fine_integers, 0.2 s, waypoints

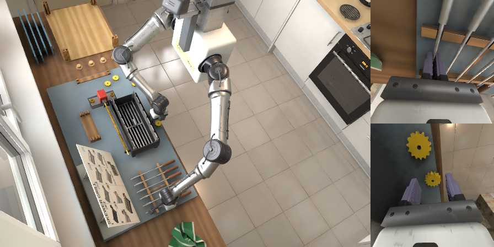R 277 129 881, 0 0 -100, -100 -1 0, 56. L 450 600 856, 0 0 -100, 0 -100 0, 5. Base. Camera 757 857 2454, -34 -35 -87, -87 46 16
27726,12942,88095,-22341,22062,3,5553,45041,60002,85591,31403,-7,-38,483,0,0,0

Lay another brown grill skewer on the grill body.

27720,12963,87966,-22329,22072,3,5553,45036,59992,85625,31414,1,-6,45,0,-10,4
